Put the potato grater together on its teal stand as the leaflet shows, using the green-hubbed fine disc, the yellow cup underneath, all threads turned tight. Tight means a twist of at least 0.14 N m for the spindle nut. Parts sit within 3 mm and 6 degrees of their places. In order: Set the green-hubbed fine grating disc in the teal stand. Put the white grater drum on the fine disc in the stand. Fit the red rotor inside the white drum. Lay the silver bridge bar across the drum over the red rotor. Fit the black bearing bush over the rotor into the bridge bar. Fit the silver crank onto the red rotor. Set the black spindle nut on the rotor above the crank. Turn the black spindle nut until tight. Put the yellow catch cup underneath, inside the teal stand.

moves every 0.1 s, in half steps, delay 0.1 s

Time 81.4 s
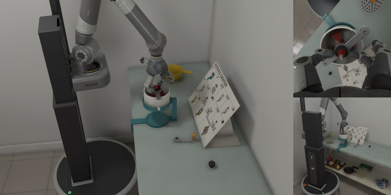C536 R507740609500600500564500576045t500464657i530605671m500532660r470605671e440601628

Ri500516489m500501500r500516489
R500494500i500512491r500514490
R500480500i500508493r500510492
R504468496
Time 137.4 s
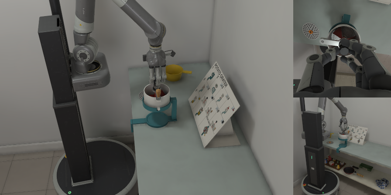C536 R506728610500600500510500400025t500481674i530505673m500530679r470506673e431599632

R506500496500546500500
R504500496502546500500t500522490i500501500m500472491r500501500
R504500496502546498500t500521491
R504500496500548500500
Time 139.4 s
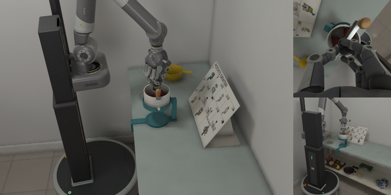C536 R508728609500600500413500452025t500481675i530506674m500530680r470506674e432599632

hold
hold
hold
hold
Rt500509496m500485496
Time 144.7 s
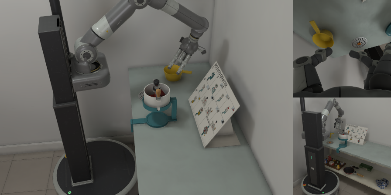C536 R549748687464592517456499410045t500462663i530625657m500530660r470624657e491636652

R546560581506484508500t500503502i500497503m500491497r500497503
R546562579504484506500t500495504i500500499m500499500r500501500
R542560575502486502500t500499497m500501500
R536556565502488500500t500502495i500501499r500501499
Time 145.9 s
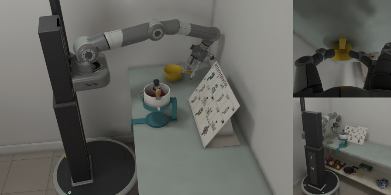C536 R563773713456589513473500404038t500468658i530623659m500529660r470622659e506684669

R500500500i500502498
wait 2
R496506500i500503497
R492516502500498500500
R486528502
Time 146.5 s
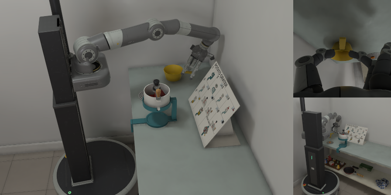C536 R563774713456589513473500404038t500468658i530623659m500529660r470622659e506684669

R482538504498498498500
R482538504
R484532504
R488524502
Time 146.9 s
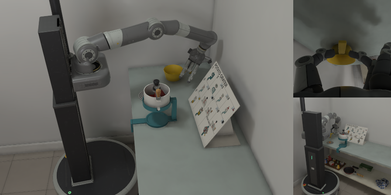C536 R559782714456589511474500403038t500468658i530623659m500529660r470622659e505683670

R494514502
R496506502
R498502500
hold
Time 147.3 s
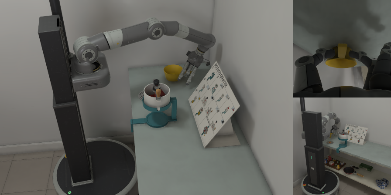C536 R557785714456589511474500403038t500468658i530623659m500529660r470622659e505683670

R500500500
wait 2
Rt500504500i500502498m500497501r500502498
Rt500505500m500495501
Rt500505500m500495500
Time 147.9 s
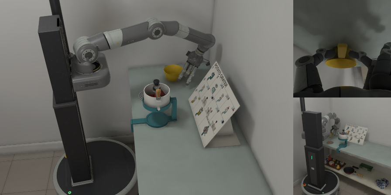C536 R557785714456589511474500403033t500470658i530622660m500527661r470621660e505683670

Rt500504500m500494500r500503497
Rt500503500m500494500
Rt500503500m500495500
Rt500503500m500495500
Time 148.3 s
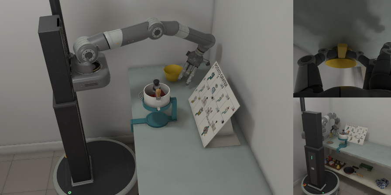C536 R557785714456589511474500403023t500474658i530622660m500520661r470621661e505683670

Rt500504499m500494499
Rt500504499
Rt500505497i500502498m500490495r500503498
Rt500512492i500498501m500479487r500499501
Rt500519488i500495504m500470478r500495504
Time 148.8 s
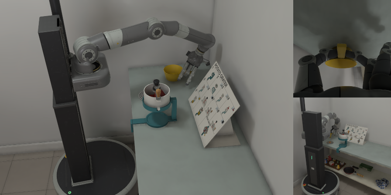C536 R557785714456589511474500403017t500477658i530621660m500517660r470622660e505683670

Ri500493506m500471480r500492506
Rt500519490i500494504m500470480r500492506
Ri500496503m500470481r500492506
Ri500496503r500492505
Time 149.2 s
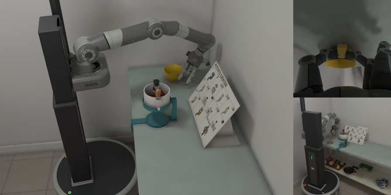C536 R557785714456589511474500403015t500478657i530611668m500516659r470614666e505683670

Ri500494504r500492505
R500498500i500497502m500470480r500494504
R500490500r500493504
R500476498i500500499
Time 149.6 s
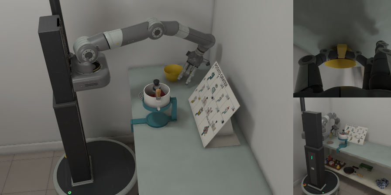C536 R557785714456589511474500403015t500478657i530607671m500516659r470605672e505682670

R494458486500498500500r500497501e500456482
R487442470500496502500i500498501r500498501e493434474
R481428446502494502500i500493504r500497501
R472422429500492500500
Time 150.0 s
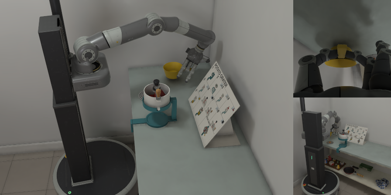C536 R556774710456589511476500403015t500478657i530606671m500516659r470600674e504668665

R468420419500492500500
R466424417500492502500r500497501
R464428413500492504500
R462428411498492504500
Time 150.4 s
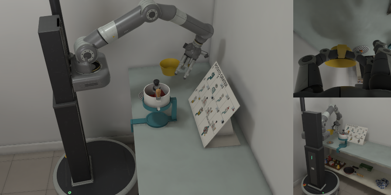C536 R548757692456590509482501402015t500478657i530599675m500516659r470596676e496645655

R462430411498494502500
R460432411500494502500
R458436407e455438451
R456438407498496502500e453442453
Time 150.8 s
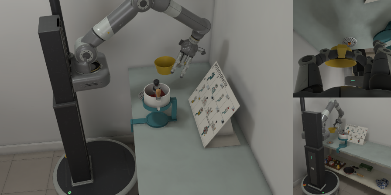C536 R540742672456589507486501401015t500478657i530599675m500516659r470595676e486629645

R454440407
R452444407
R447450405500502504500
R443454403500504504500
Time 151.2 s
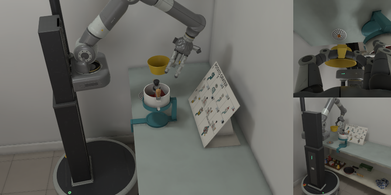C536 R529730652456590506487501401015t500478657i530599675m500516659r470595676e473617636

R440460406498506504500
R436466406498510502500
R432478406500512502500
R428488406500516502500
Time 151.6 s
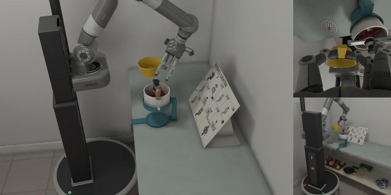C536 R515722631456590509481501402015t500478657i530599675m500516659r470595676e459608630

R426500412500520502500
R424510416498524502500
R424522420498526504500
R426532424500528502500
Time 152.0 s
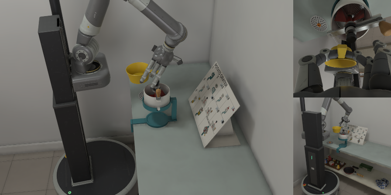C536 R498723612458589517464501407015t500478657i530599675m500516659r470595676e450604625

R428544428500530502500
R430554434498532502500
R434564442498534500500
R441570446498536500500
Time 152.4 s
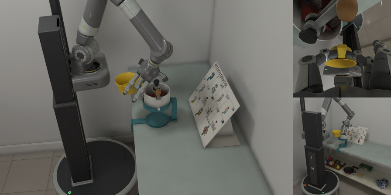C536 R483734597463589527443501418015t500478657i530599675m500516659r470595676e450605619

R449576451498538500500
R457582459500540500500e533528443
R467586467500544500500e536536435
R479588473498550500500e536542437
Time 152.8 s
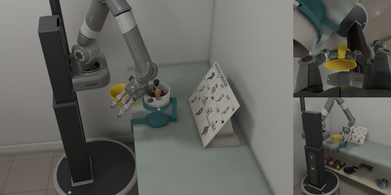C536 R472752587472588537421501439015t500478657i530599675m500516659r470595676e458612606

R498584482498556500500e534544441
R516576492498560500500e529542445
R534562501498564500500
R546548509498568498500
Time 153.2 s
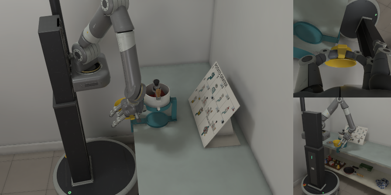C536 R473770583490588546402499480015t500478657i530599675m500516659r470595676e465622594

R552532513498566498500
R554518515498560498500
R552510517498554498500
R549504519500546498500
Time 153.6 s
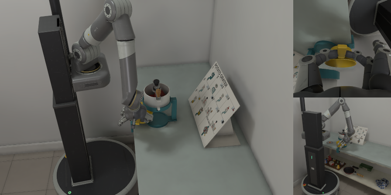C536 R485777586512589544404499528015t500478657i530599675m500516659r470595676e466624592

R543498519500538498500
R535498519500532498500
R522498517500522498500t500518491i500499500m500469479
R512498514500512500500
